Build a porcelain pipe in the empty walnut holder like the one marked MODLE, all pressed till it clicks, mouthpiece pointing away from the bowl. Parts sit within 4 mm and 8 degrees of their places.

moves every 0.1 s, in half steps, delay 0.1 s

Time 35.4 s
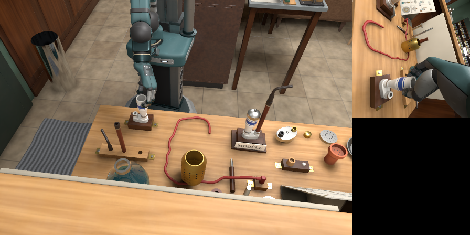C550 R471672413466591478553499415029t514524624i523568625m507568625e466578523

R500502500
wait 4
R500500500500500500500
hold
hold
hold
Rt502524493i499487497m499489496
R498502501t500504499i500498499m500498499
R498504501t500498500i500502500m500502500
Rt500497500i499504500m500504500
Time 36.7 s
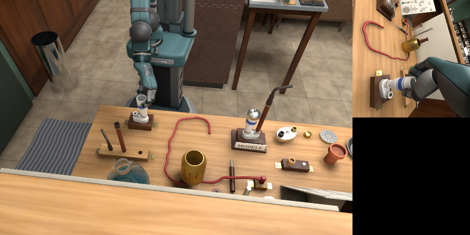C550 R471672413466591478553500415031t515522624i524569625m506569625e466578523

Rt500492500i499508500m500508500
Rt501484500i500517500m500518500
Rt501488500i500512500m500513500
Rt500494500i501507500m500507500
hold
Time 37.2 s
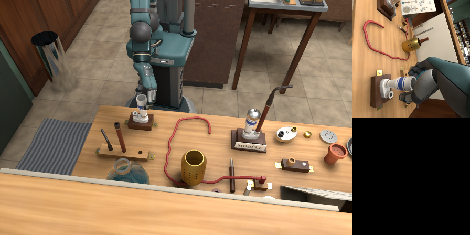C550 R471673413465591478553500415060t515509624i523584626m507584625e466578523

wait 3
R500492500
R500472500
R497450497
R492434486501504497500
R481434467502510495500
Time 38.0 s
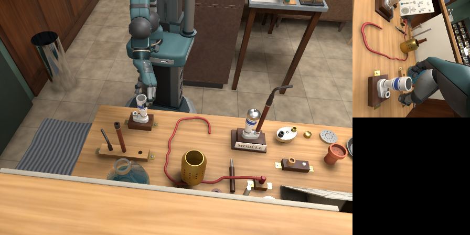C550 R471667413465591478553500415061t515509624i524585626m506585625e466578525

R463446437503518492500
R450464414505524490500
R443482402504528488500
R440492401501528487500
R438496402499526487500
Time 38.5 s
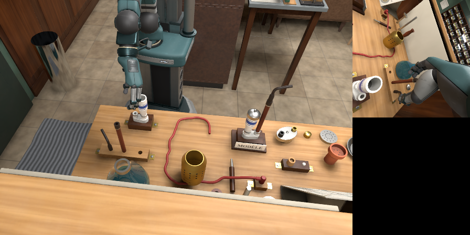C550 R462655396470595487538500407061t515509624i524585626m506585625e465580513

R437498400499526487500
R439500399501524487500
R439502399501524487500
R437506400499524487500
R439512404499522487500
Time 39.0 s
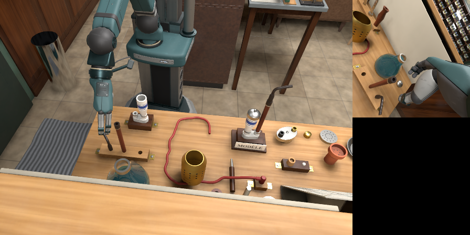C550 R447655370479598496515499401061t515509624i524585626m506585625e460591488

R441522405498522490500
R445540410498520490500
R452566422498518490500
R462586442499514492500
R478600466
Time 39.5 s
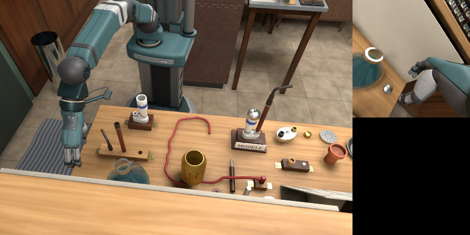C550 R433663347489599500495499400061t515509624i524585626m506585625e452616463

R490604487
R497598497498500501500
R500588500
R500570500
R500548500
